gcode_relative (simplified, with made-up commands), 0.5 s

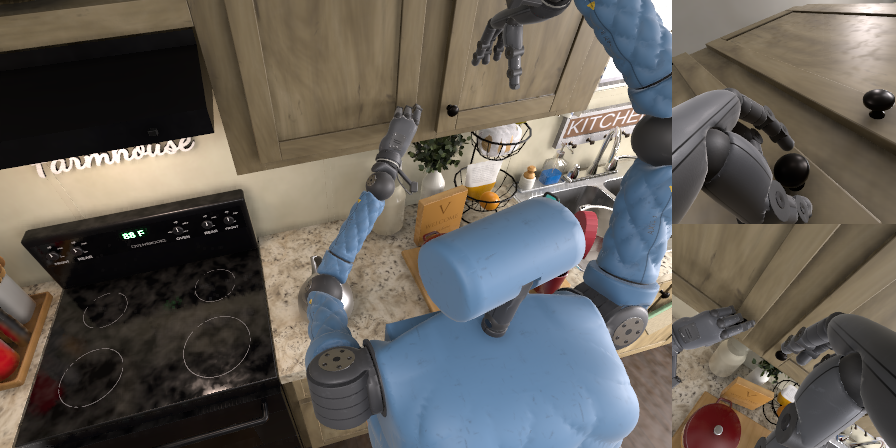R 397 -170 858, 0 0 -100, 100 -1 0, 96, tips 17 -13 122, 29 106 123, 6 107 125, -18 107 121. L 625 -95 652, 91 -41 -5, 9 34 -94, 29, tips 17 -15 124, 26 -78 125, 6 -44 75, -13 -40 67. Camera -242 294 1176, 70 -14 -70, -25 -97 -5

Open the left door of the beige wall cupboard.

T1 G91 G1 X-0.2 Y-0.1 Z0.0
T2 G91 G1 X0.3 Y-0.1 Z-0.3 A0.0 B0.0 C0.0 S21.9
T2 M100 (thumb) -0.8 -4.2 0.0
T2 M100 (index) -0.9 5.2 0.0
